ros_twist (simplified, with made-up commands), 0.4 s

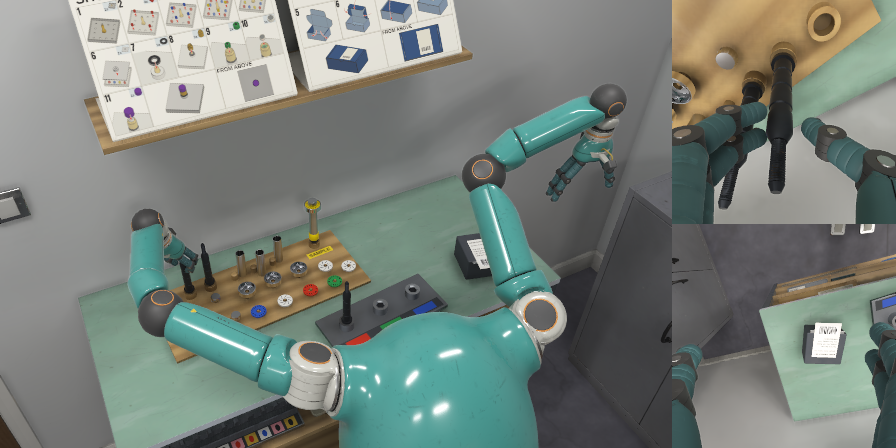R 341 -490 405, 0 0 -100, 0 100 0, 126, tips 0 -75 146, 12 74 147, -12 74 147. L 622 458 138, 31 -21 -93, 55 83 -1, 26, tips 0 22 146, 12 -21 147, -12 -21 147. Base. Camera -671 374 1376, 72 -19 -67, -26 -96 -1

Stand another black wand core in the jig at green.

right_twist: {linear: {x: 0.000, y: 0.000, z: 0.000}, angular: {x: 0.00, y: 0.00, z: 0.00}}
right_gripper: {position: 0.126}
right_thumb: {thumb_x: 0.000, thumb_y: 0.000, thumb_z: 0.000}
right_index: {index_x: 0.000, index_y: 0.000, index_z: 0.000}
right_middle: {middle_x: 0.000, middle_y: 0.000, middle_z: 0.000}
left_twist: {linear: {x: 0.000, y: 0.000, z: 0.000}, angular: {x: 0.00, y: 0.00, z: 0.00}}
left_gripper: {position: 0.014}
left_thumb: {thumb_x: 0.000, thumb_y: -0.017, thumb_z: 0.000}
left_index: {index_x: 0.000, index_y: 0.018, index_z: 0.000}
left_middle: {middle_x: 0.000, middle_y: 0.017, middle_z: 0.000}
cmd_vel: {linear: {x: 0.000, y: 0.000}, angular: {z: 0.000}}
